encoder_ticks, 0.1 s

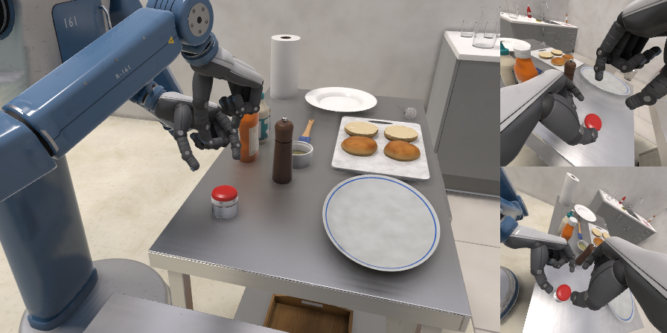R joints 61 51 -54 128 83 -73 5, 549 -101 208, -7 3 -100, 40 91 0, 44, tips 22 21 177, 21 111 178, 9 62 105, -14 57 94, -30 55 85. L joints 19 15 -66 138 -31 -105 117, 518 -68 113, 53 -54 -66, -71 -70 1, 55, tips 21 -14 176, 21 -119 178, 9 -62 105, -14 -57 94, -30 -56 84. Torso joints 459. Camera 826 -851 565, -24 84 -50, 96 27 0
2736,2627,1430,3504,2995,1216,2106,44,22,21,177,21,111,178,9,62,105,-14,57,94,-30,55,85,2266,2218,1297,3617,1699,856,3374,55,21,-14,176,21,-119,178,9,-62,105,-14,-57,94,-30,-56,84,459

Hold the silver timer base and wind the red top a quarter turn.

done
